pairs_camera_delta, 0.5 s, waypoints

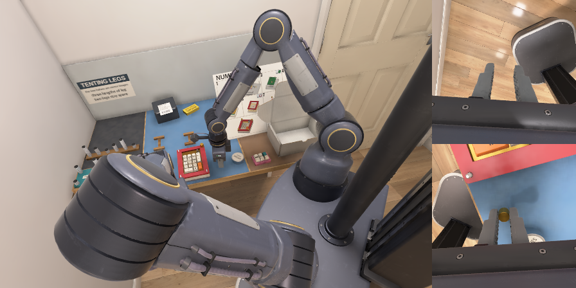R 20 76 903, 10 70 71, -2 -71 70, 15. L -120 208 678, 10 70 71, 90 -37 24, 27. Base. Camera 1590, -10 -70 -71

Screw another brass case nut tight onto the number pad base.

R: position x=-33 y=-25 z=-40 rotation rx=-3.1 ry=-22.0 rz=-22.3 grip=-7 | L: position x=+0 y=+0 z=+0 | base forward=+0 left=+0 turn_left=+0.0
